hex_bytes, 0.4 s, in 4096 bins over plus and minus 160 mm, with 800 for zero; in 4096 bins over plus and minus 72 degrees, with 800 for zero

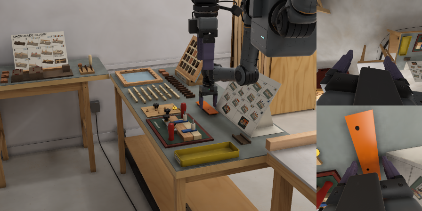R 269 851 2157, 0 100 0, 96 0 29, 74. L 124 290 1079, 0 100 0, -4 0 100, 94. Base. Camera 883, -1 36 93, 100 2 0

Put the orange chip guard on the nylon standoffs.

805800837800800800A22800800800800800800000800800800
